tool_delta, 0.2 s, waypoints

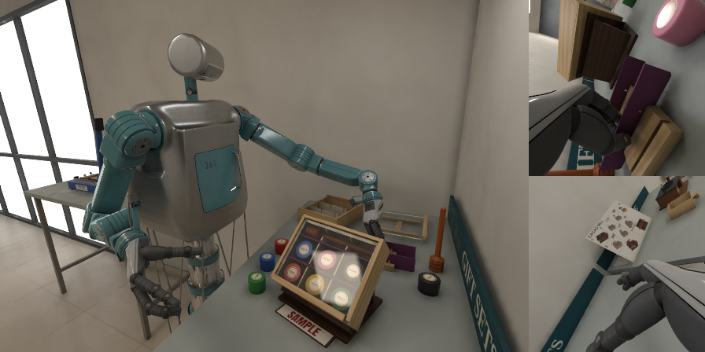R -157 291 422, 98 17 -9, -14 27 -95, 96, tips 15 -12 123, 21 106 124, 4 106 125. L 359 455 791, 33 87 -36, 55 14 83, 11, tips 16 -34 124, 21 -60 125, 4 -60 126. Base. Camera 499, -1 26 97, 100 5 0

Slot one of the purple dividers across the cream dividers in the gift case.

R500500500 L500500500500500500490t499495500i500504501m500506500
